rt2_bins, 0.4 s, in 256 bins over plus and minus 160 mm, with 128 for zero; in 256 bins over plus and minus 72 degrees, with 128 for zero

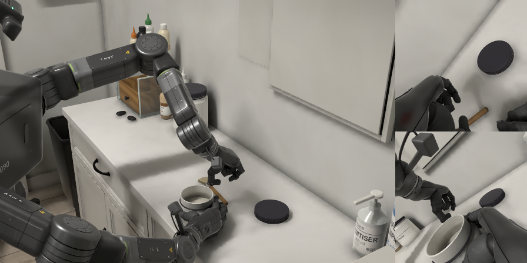R 502 198 48, -46 86 -20, 87 49 10, 96, tips 13 -13 122, 23 100 126, 5 99 126, -12 98 122, -28 104 102. L 550 306 64, -13 16 -98, -77 -63 0, 14, tips 17 -26 106, 17 -67 107, 6 -43 74, -10 -40 66, -21 -39 60. Camera 780 -892 811, -22 87 -43, 97 24 -1

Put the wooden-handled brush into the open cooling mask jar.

0 128 128 128 128 128 128 36 128 128 128 128 128 128 128 128 128 128 123 129 128 128 128 122 134 101 128 129 128 215 128 128 128 128 128 128 128 128 128 128 128 128 128 128 128
